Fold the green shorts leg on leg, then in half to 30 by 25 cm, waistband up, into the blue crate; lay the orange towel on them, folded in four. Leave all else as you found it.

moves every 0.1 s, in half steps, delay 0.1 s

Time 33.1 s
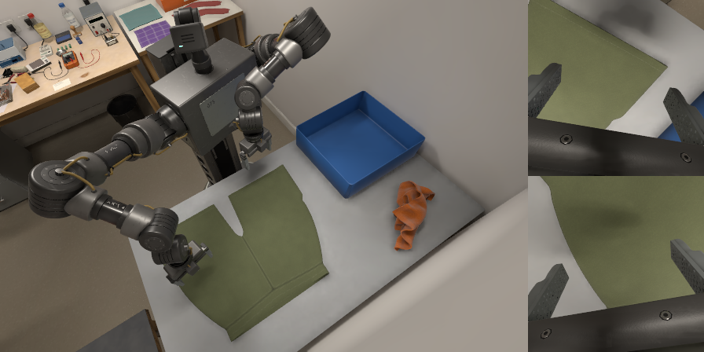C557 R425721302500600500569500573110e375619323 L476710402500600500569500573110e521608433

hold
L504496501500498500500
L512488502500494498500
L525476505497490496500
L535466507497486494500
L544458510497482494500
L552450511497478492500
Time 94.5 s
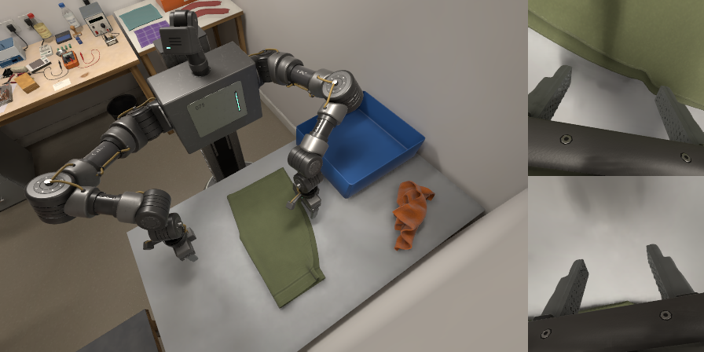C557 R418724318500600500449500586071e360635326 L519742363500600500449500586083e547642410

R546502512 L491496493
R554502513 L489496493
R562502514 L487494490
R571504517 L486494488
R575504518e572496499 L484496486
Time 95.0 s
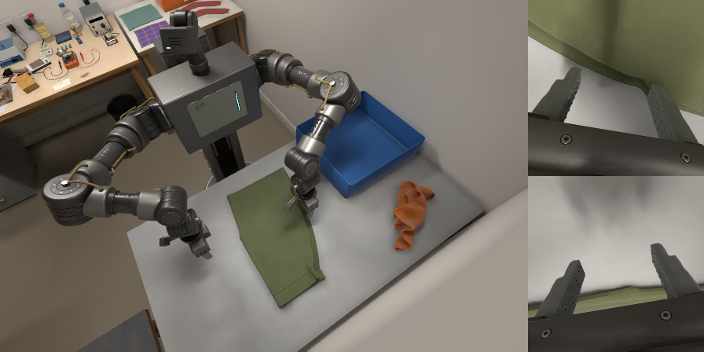C557 R430724321500600500449500586072e371635325 L517741361500600500449500586072e545642408

R575506518e575496502 L484498488
R575506518e573498505 L484502488
R575508518 L487508490
R575512518 L491512491
R573518519 L493516493
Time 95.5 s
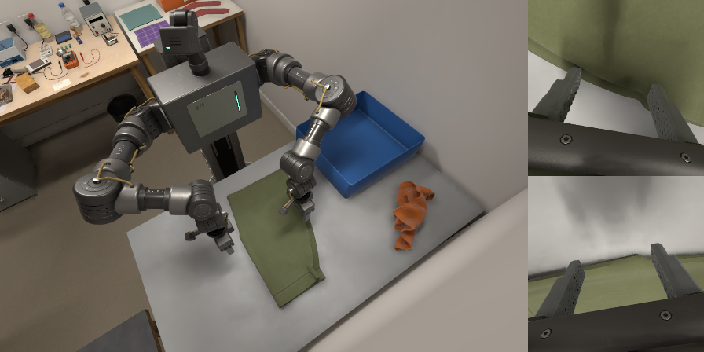C557 R449726325500600500449500586072e390635325 L513741358500600500449500586072e541643405

R569528517 L495518495
R561538516 L496520497
R548552512 L497520496
R533562508 L498520498
R521564505e530540500 L500518500
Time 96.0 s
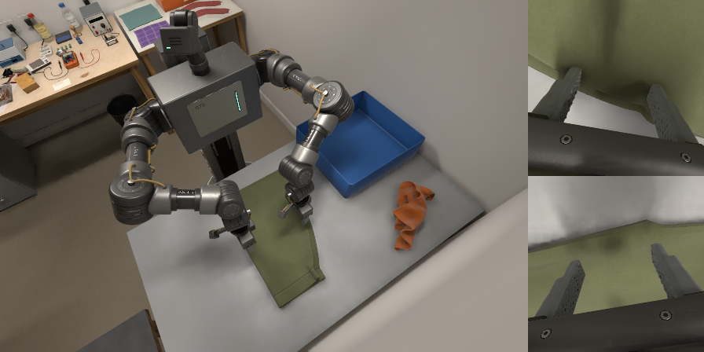C557 R464735329499600500449500586072e406641326 L512746357500600500449500586072e540646404

R512558502e520534499 L500516500
R504548501 L500512500
R500542502 L500510500
R500532500 L500508500
R500524500 L500508500
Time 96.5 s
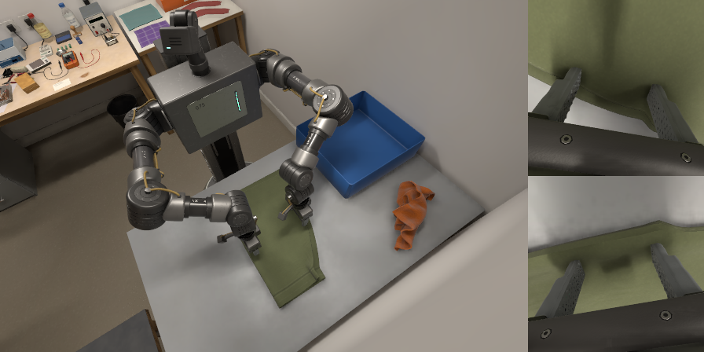C557 R466747329500600500449500586072e412650326 L512749357500600500449500586072e539649403

R500512500
hold
hold
R498506498500500500496 L500504500500500500496
hold
hold
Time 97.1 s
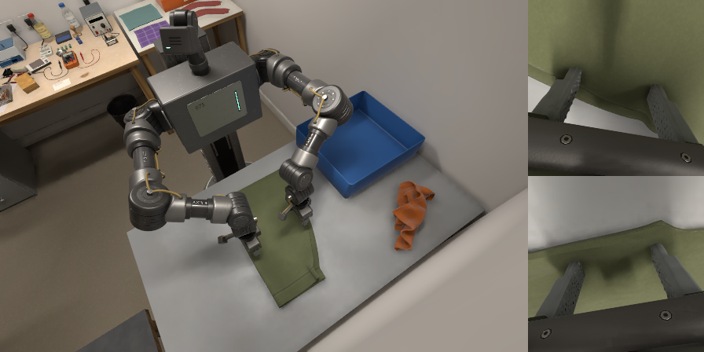C557 R466750329500600500449500586070e412652326 L512750357500600500449500586072e540649403

hold
R500506498500500500496 L500504500500500500496
hold
R500506500500500500496 L500504498500500500496
hold
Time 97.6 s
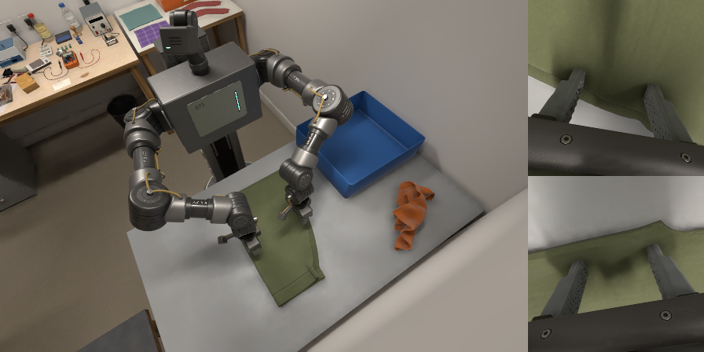C557 R466750329500600500449500586064e412652326 L512750357500600500449500586064e540649403

R500506498500500500497 L500504498500500500497
L500504500
R500506498500500500497 L500504500500500500497
hold
R500506500500500500496 L502504498500500500497
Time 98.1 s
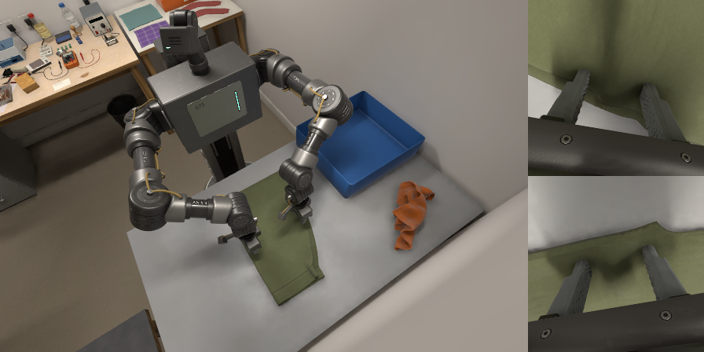C557 R466750329500600500449500586056e412652326 L512750357500600500449500586055e540649403

hold
R498506498500500500496 L500504500500500500495
L500504500
R500506498500500500495 L502504500500500500496
hold
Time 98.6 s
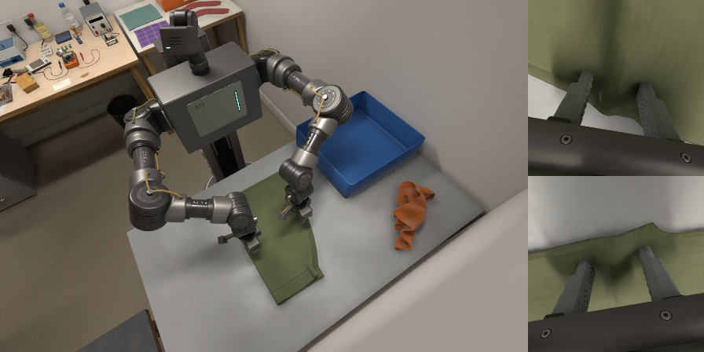C557 R466750329500600500449500586049e412652326 L512750357500600500449500586048e540649403

R500506498500500500496 L502504500500500500496
hold
L500506498500500500497
hold
hold
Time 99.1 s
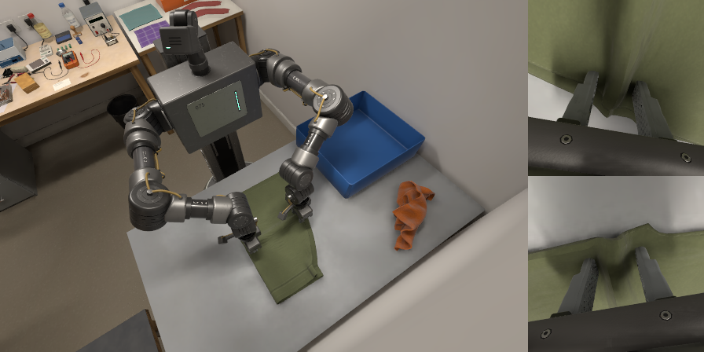C557 R466750329500600500449500586041e412652326 L512750357500600499449500586038e540649403

L502504500
hold
hold
L500506500502500500503
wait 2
L502504500500500500497
hold
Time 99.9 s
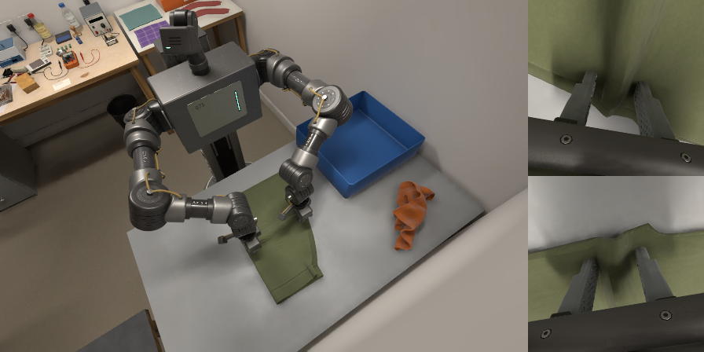C557 R466750329500600500449500586041e412652326 L512750357500600500449500586041e539649403

hold
hold
hold
R498506500500500500495 L500504500500500498497
hold
hold
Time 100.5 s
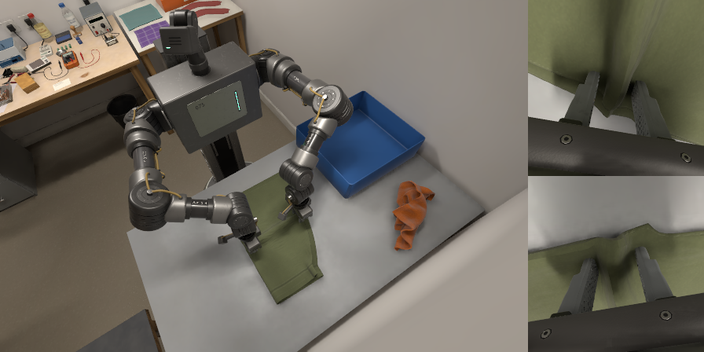C557 R466750329500600500449500586041e412652326 L512750357500600500449500586036e540649403

R500506498
R500506498500500500496 L502504498500500500496
hold
hold
hold
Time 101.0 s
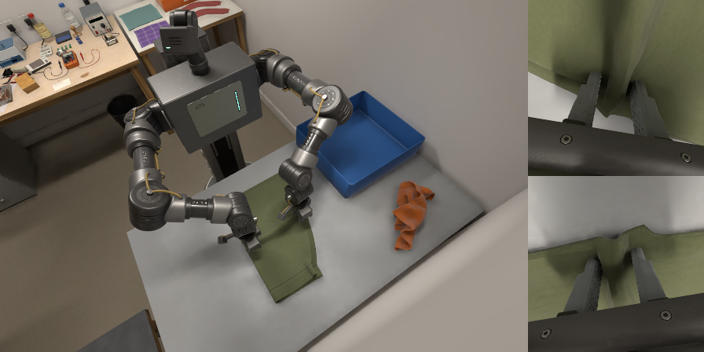C557 R466750329500600500449500586033e412652326 L512750357500600500449500586032e539649403

R500506498500500500495 L500504500500500500496
hold
hold
hold
R500506498500500500495 L502504498500500500495
hold
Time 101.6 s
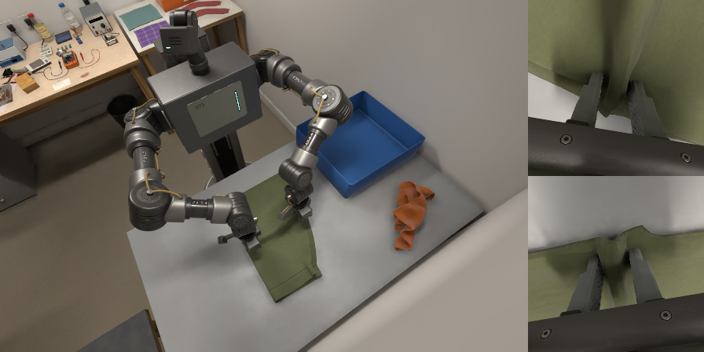C557 R466750329500600500449500586029e412652326 L512750357500600500449500586029e539649403

hold
hold
R500506498500500500495 L500506500500500500496
hold
hold
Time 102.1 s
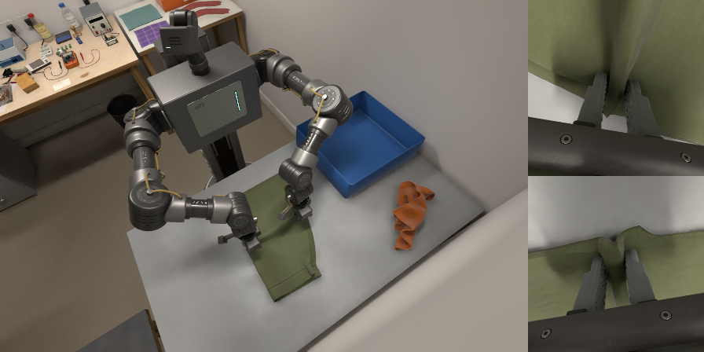C557 R466749329500600500449500586021e412652326 L512750357500600499449501586021e539649403

hold
R500506498500500500495 L502504500502500500495
hold
R500506498500500500495 L502506498500500500495
hold
R500506498500500500493 L500504500500500500494
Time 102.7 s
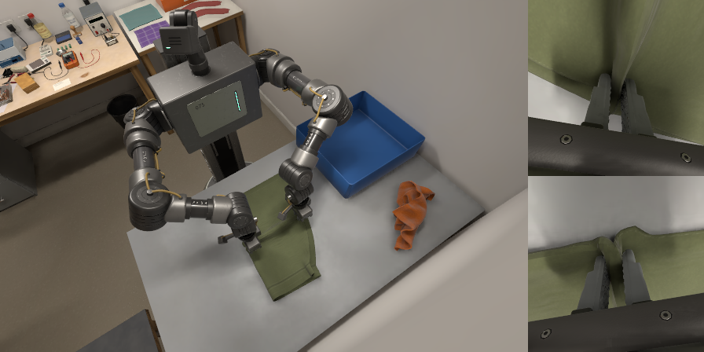C557 R466749329500600500449500586015e412652326 L512749357500600500449500586013e539649403

R498504498500500500493 L500504500502500500494
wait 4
R498506498
L500504500500500500500
hold
hold
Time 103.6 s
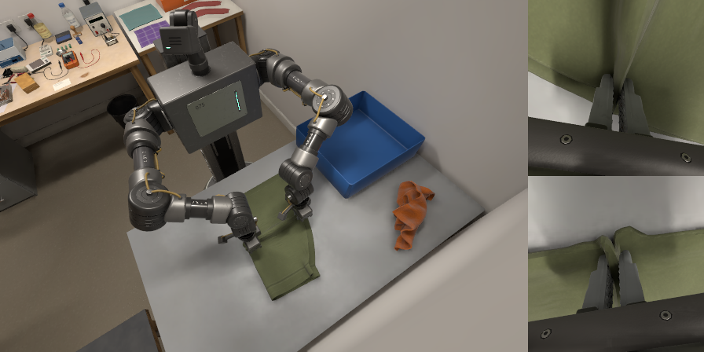C557 R466749329500600500449500586009e412652326 L512749357500600500449500586008e539649403

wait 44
R498500498 L502500500
R498496498 L502496500
R498488498 L500488500
R498482498 L500480500
R498472498 L500472500
R500468500 L500468500
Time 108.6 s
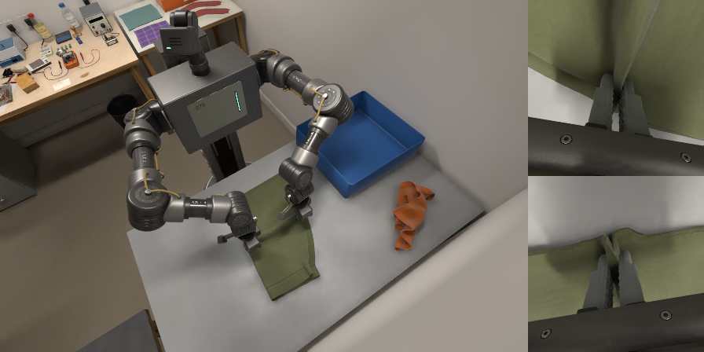C557 R466747329500600500449500586008e411651326 L512747357500600500449500586008e540647403

R500464500 L500466500e497468506
R500466502 L500466502
R500466500 L500466502
R500468500 L500468500
R498470500 L502470500
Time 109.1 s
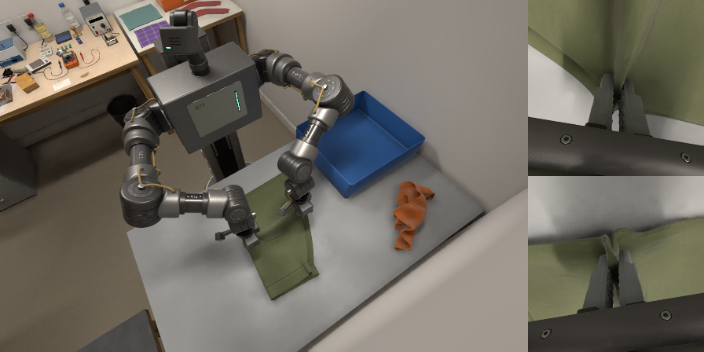C557 R466739329500600500449500586008e410645327 L512739357500600500449500586008e539641405

R500474500 L500476500
R500480500 L500480500
R500486500 L500486500
L500492500
hold
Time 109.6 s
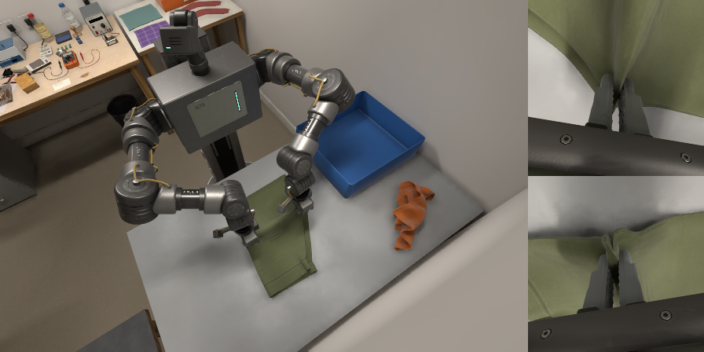C557 R466734329500600500449500586008e409642327 L512734356500600500449500586008e539637406

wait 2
L500500502
Re503490504 L500498502
R500494502 L500494502
R500484502e500482502 L500484500e500486500
R498474500e500476498 L500474500e500474500
